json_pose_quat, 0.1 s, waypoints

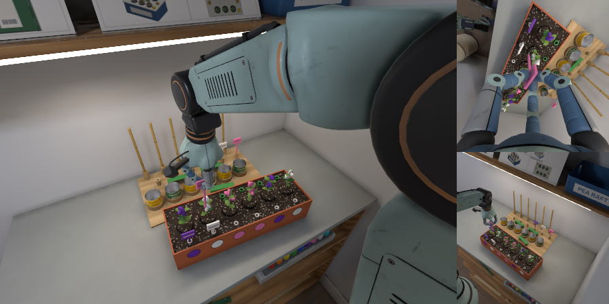R 412 44 1168, 11 0 -99, 99 -8 11, 3, tips 0 -15 146, 6 3 146, -5 3 146. Base. Camera 44 169 1574, 68 -37 -63, -48 -88 0
{"arm": {"position": [0.412, 0.044, 1.168], "rotation": [0.036, 0.734, 0.677, 0.041], "gripper": 0.003, "thumb": [0.000, -0.015, 0.146], "index": [0.006, 0.003, 0.146], "middle": [-0.005, 0.003, 0.146]}, "base": [0.000, 0.000, 0.000]}

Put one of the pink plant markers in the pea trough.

{"arm": {"position": [0.381, 0.034, 1.144], "rotation": [0.041, 0.732, 0.679, 0.042], "gripper": 0.000, "thumb": [0.000, -0.006, 0.142], "index": [-0.004, -0.003, 0.140], "middle": [0.005, -0.003, 0.139]}}
